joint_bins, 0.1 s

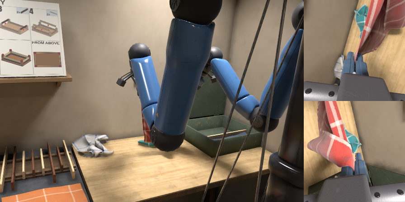R joints -14 9 127 9 -99 -72, 527 -66 289, 53 30 -80, 84 -8 53, 7. L joints -3 8 130 17 -103 -78, 522 132 294, 51 -31 -80, -85 -10 -51, 6. Torso joints 755. Base. Camera -424 577 549, 85 -45 -26, -45 -89 5

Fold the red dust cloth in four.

128 128 128 128 128 128 14 128 128 128 128 128 128 1 128 128 128 128
